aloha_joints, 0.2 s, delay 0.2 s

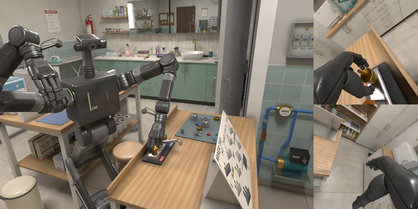R joints 139 65 -83 100 -82 106 -144, 369 -343 464, 0 0 -100, 100 0 0, 96, tips 15 -12 123, 21 106 124, 4 106 125, -13 107 122, -28 104 102. L joints 120 32 -141 112 108 -10 -5, 425 73 70, 2 -5 -100, -42 91 -5, 50, tips 15 -14 124, 24 -79 125, 6 -80 126, -10 -40 66, -21 -39 60. Torso joints 328. Base. Camera 1116 -592 703, -65 66 -37, 72 69 -4
[2.088, 0.563, -2.467, 1.962, 1.882, -0.181, -0.095, 0.53, 0.015, -0.014, 0.124, 0.024, -0.079, 0.125, 0.006, -0.080, 0.126, -0.010, -0.040, 0.066, -0.021, -0.039, 0.060, 2.425, 1.140, -1.451, 1.748, -1.435, 1.844, -2.510, 1.00, 0.015, -0.012, 0.123, 0.021, 0.106, 0.124, 0.004, 0.106, 0.125, -0.013, 0.107, 0.122, -0.028, 0.104, 0.102, 0.328, 0.000, 0.000, 0.000]

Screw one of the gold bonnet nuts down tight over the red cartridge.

[2.056, 0.600, -2.407, 2.025, 1.203, -0.278, 0.685, 0.53, 0.015, -0.014, 0.124, 0.024, -0.080, 0.126, 0.006, -0.079, 0.126, -0.010, -0.040, 0.066, -0.022, -0.039, 0.059, 2.424, 1.139, -1.451, 1.750, -1.436, 1.843, -2.507, 1.00, 0.015, -0.012, 0.123, 0.021, 0.106, 0.124, 0.004, 0.106, 0.125, -0.013, 0.107, 0.122, -0.028, 0.104, 0.102, 0.328, 0.000, 0.000, 0.000]
